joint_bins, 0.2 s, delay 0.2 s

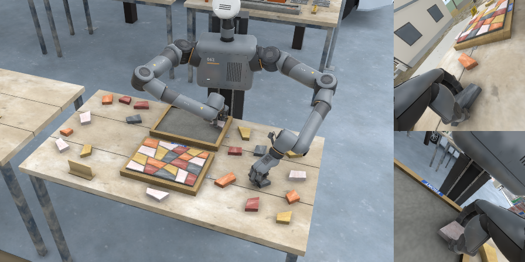R joints 80 47 -95 118 -62 65 85, 234 -9 15, 0 0 -100, -97 23 0, 41, tips 17 14 124, 26 72 125, 6 72 125, -14 43 56. L joints 54 73 -71 87 -69 39 140, 582 209 -9, -1 0 -100, -64 77 1, 39, tips 17 -16 124, 26 -72 125, 6 -72 125, -13 -40 67. Torso joints 609. Base. Camera 1768 129 1190, -77 -12 -63, -16 99 0

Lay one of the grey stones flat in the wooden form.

128 127 128 127 128 129 127 70 128 128 128 128 128 128 128 128 128 128 128 128 128 128 128 128 128 128 128 56 129 119 126 128 132 127 128 133 127 128 128 126 128 128 128 128
